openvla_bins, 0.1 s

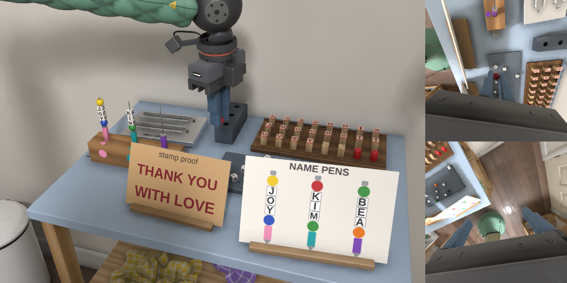R 364 -59 487, 3 84 54, 85 26 -46, 110. L 13 -47 814, 4 84 54, 61 -45 65, 14. Camera 553, -3 -84 -54

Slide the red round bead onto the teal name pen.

128 128 128 128 128 128 255 111 119 130 128 136 132 0
